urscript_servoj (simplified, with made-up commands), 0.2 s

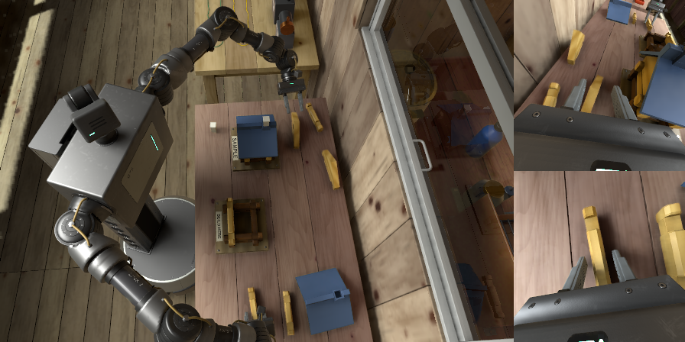R joints 86 28 -128 53 -49 53 -170, 586 -292 22, -24 49 -84, 90 43 0, 47. L joints 88 78 -122 75 -11 56 -124, 513 525 132, 42 -76 -50, -87 -49 0, 47. Torso joints 762. Base. Camera 617 -417 1428, -12 43 -90, 96 29 1
right: servoj([1.5031, 0.4858, -2.2314, 0.9205, -0.8500, 0.9168, -2.9598])
right: rq_move(146)
left: servoj([1.5395, 1.3607, -2.1210, 1.3060, -0.1914, 0.9696, -2.1610])
left: rq_move(147)
set_torso([0.762])
set_base([0.000, 0.000, 0.0000])

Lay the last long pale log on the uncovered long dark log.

right: servoj([1.5042, 0.4791, -2.2409, 0.9128, -0.8489, 0.9267, -2.9671])
right: rq_move(239)
set_base([0.000, 0.000, -0.0003])
